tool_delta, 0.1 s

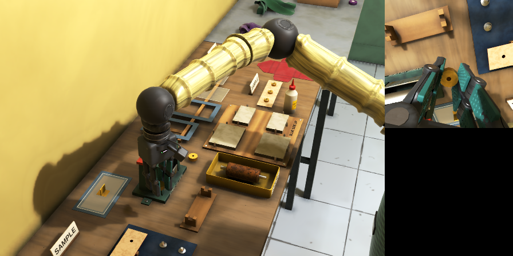R -84 821 922, -1 100 -1, -79 -1 -62, 23. Camera 931, 0 58 82, 100 0 0

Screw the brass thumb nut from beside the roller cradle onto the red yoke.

R477497469501500467490
